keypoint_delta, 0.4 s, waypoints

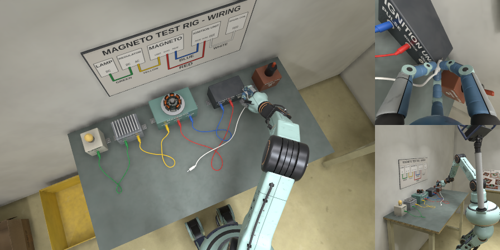R 280 1080 522, -30 60 74, 69 -40 61, 8, tips 0 -11 145, 11 7 146, -11 6 147. Base. Camera 2003, 1 95 32, 100 -1 0

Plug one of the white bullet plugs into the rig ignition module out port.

R509546447496458528487462516t500512494i485491491m518490489 B500500500
